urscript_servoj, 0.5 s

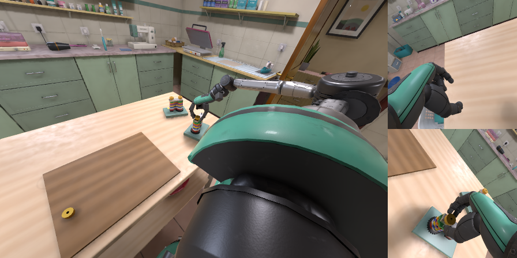R joints 75 122 -84 101 126 -45 -45, 316 -594 921, 0 0 -100, 99 17 0, 26, tips 15 27 124, 24 69 125, 6 68 125, -10 41 57, -22 40 52. L joints 83 76 -67 106 81 -60 35, 549 303 1001, 0 -26 -97, -100 0 0, 31, tips 15 -15 124, 15 -79 125, 6 -44 74, -10 -40 66, -21 -39 60. Torso joints 232. Base. Head -61 36. Camera 103 -77 1294, 31 -71 -63, -87 -49 12
servoj([1.3051, 2.1258, -1.4706, 1.7649, 2.1962, -0.7789, -0.7884]) # right
rq_move(185) # right
set_thumb([0.015, 0.027, 0.124]) # right
set_index([0.024, 0.069, 0.125]) # right
set_middle([0.006, 0.068, 0.125]) # right
set_ring([-0.010, 0.041, 0.057]) # right
set_little([-0.022, 0.040, 0.052]) # right
servoj([1.4492, 1.3266, -1.1741, 1.8450, 1.4193, -1.0467, 0.6184]) # left
rq_move(173) # left
set_thumb([0.015, -0.015, 0.124]) # left
set_index([0.015, -0.079, 0.125]) # left
set_middle([0.006, -0.044, 0.074]) # left
set_ring([-0.010, -0.040, 0.066]) # left
set_little([-0.021, -0.039, 0.060]) # left
set_torso([0.232])
set_base([0.000, 0.000, 0.0000])
set_head([-1.0631, 0.6235])

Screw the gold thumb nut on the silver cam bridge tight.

servoj([1.4462, 1.7391, -1.4641, 1.2318, 2.2887, -1.5907, -1.8050]) # right
rq_move(177) # right
set_thumb([0.015, 0.025, 0.124]) # right
set_index([0.024, 0.070, 0.125]) # right
set_middle([0.006, 0.069, 0.125]) # right
set_ring([-0.010, 0.040, 0.064]) # right
set_little([-0.021, 0.039, 0.057]) # right
rq_move(172) # left
set_little([-0.021, -0.039, 0.059]) # left
set_base([0.000, 0.000, 0.0001])
set_head([-1.0604, 0.6229])
